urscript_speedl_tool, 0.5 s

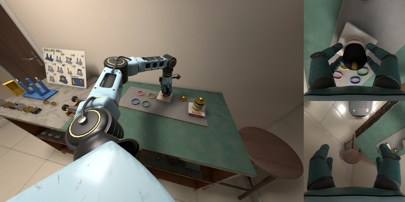R 344 64 27, 0 100 0, -59 0 80, 112, tips 19 -66 131, 19 66 131, -19 66 131, -19 -66 131. L 96 458 575, 0 100 0, 14 0 -99, 54, tips 19 35 130, 19 -34 131, -19 -34 131, -19 35 131. Base. Head 54 44. Camera 536, 0 69 72, 100 0 0

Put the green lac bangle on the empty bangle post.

speedl(in_tool([0.000, 0.000, 0.000, 0.00, 0.00, 0.00]), a=5) # right
rq_move(0) # right
set_thumb([0.000, 0.000, 0.000]) # right
set_index([0.000, 0.000, 0.000]) # right
set_middle([0.000, 0.000, 0.000]) # right
set_ring([0.000, 0.000, 0.000]) # right
speedl(in_tool([-0.003, 0.000, -0.052, 0.00, 0.00, 0.02]), a=5) # left
rq_move(116) # left
set_thumb([0.000, 0.000, 0.000]) # left
set_index([0.000, 0.000, 0.000]) # left
set_middle([0.000, 0.000, 0.000]) # left
set_ring([0.000, -0.002, 0.000]) # left
set_base([0.000, 0.000, 0.000])
set_head([0.00, 0.00])
